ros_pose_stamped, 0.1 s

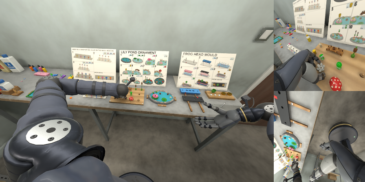R 557 -62 129, -21 98 -4, -9 -6 -99, 96, tips 15 -12 123, 21 106 124, 4 106 125, -13 107 122, -28 104 102. L 478 429 28, 33 -4 -94, -12 -99 0, 22, tips 15 -21 124, 15 -73 125, 6 -43 74, -10 -40 66, -22 -39 59. Base. Head 35 42. Camera 119 48 548, 61 43 -67, 57 -82 0
right_pose: {position: {x: 0.5566, y: -0.0617, z: 0.1292}, orientation: {x: -0.720, y: -0.040, z: 0.108, w: 0.684}}
right_gripper: {position: 0.0960}
right_thumb: {thumb_x: 0.0149, thumb_y: -0.0121, thumb_z: 0.1231}
right_index: {index_x: 0.0211, index_y: 0.1057, index_z: 0.1242}
right_middle: {middle_x: 0.0040, middle_y: 0.1063, middle_z: 0.1253}
right_ring: {ring_x: -0.0125, ring_y: 0.1067, ring_z: 0.1216}
right_little: {little_x: -0.0282, little_y: 0.1044, little_z: 0.1022}
left_pose: {position: {x: 0.4784, y: 0.4294, z: 0.0276}, orientation: {x: 0.984, y: -0.057, z: 0.171, w: 0.011}}
left_gripper: {position: 0.0219}
left_thumb: {thumb_x: 0.0151, thumb_y: -0.0211, thumb_z: 0.1243}
left_index: {index_x: 0.0153, index_y: -0.0727, index_z: 0.1251}
left_middle: {middle_x: 0.0063, middle_y: -0.0432, middle_z: 0.0739}
left_ring: {ring_x: -0.0098, ring_y: -0.0402, ring_z: 0.0657}
left_little: {little_x: -0.0215, little_y: -0.0395, little_z: 0.0593}
base: {forward: 0.0000, left: 0.0000, turn_left: 0.000}
head: {pan: 0.611, tilt: 0.734}

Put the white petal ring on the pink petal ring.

right_pose: {position: {x: 0.5566, y: -0.0616, z: 0.1292}, orientation: {x: -0.720, y: -0.040, z: 0.108, w: 0.684}}
right_thumb: {thumb_x: 0.0149, thumb_y: -0.0120, thumb_z: 0.1231}
left_pose: {position: {x: 0.4784, y: 0.4294, z: 0.0277}, orientation: {x: 0.984, y: -0.057, z: 0.171, w: 0.011}}
left_gripper: {position: 0.0161}
left_thumb: {thumb_x: 0.0152, thumb_y: -0.0257, thumb_z: 0.1243}
left_index: {index_x: 0.0153, index_y: -0.0690, index_z: 0.1251}
left_middle: {middle_x: 0.0059, middle_y: -0.0433, middle_z: 0.0744}
left_ring: {ring_x: -0.0102, ring_y: -0.0402, ring_z: 0.0662}
left_little: {little_x: -0.0212, little_y: -0.0388, little_z: 0.0588}
